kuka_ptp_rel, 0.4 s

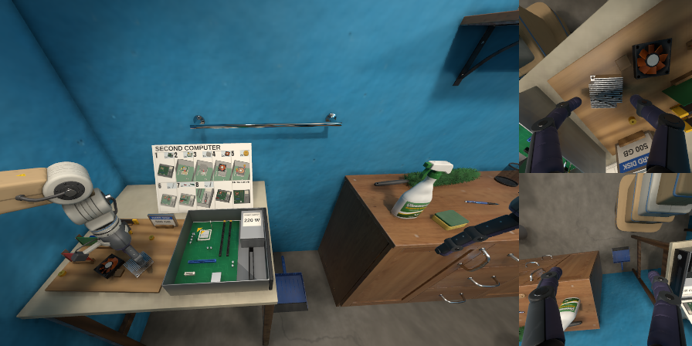R joints 158 49 -134 122 -81 39 59, 299 -363 1109, 0 0 -100, 0 100 0, 126, tips 0 -74 146, 0 74 147. L joints 99 65 -117 104 -69 -2 14, 336 438 852, 0 -1 -100, 40 92 0, 74, tips 0 46 146, 0 -44 147. Torso joints 510. Base. Camera 106 10 1394, 79 9 -61, 11 -99 0

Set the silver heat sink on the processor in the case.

L: PTP_REL {A1 -4.84, A2 -1.62, A3 -0.67, A4 -3.15, A5 4.75, A6 -1.67, A7 -1.52}
L: GRIP(73.7)
